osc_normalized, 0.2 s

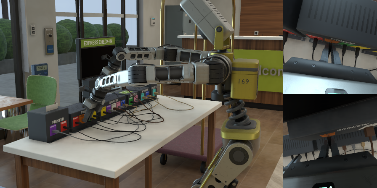R 673 -81 178, 49 -8 -87, -17 -99 0, 11. L 664 148 53, 49 -9 -87, -18 -98 0, 11. Base. Camera -148 1686 523, 32 -93 -20, -95 -32 0

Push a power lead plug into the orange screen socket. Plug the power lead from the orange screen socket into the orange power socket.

[0.038, -0.003, -0.007, -0.002, -0.013, 0.001, 1.00, 0.040, -0.008, -0.001, 0.000, -0.018, 0.001, 1.00, 0.000, 0.000, 0.000]
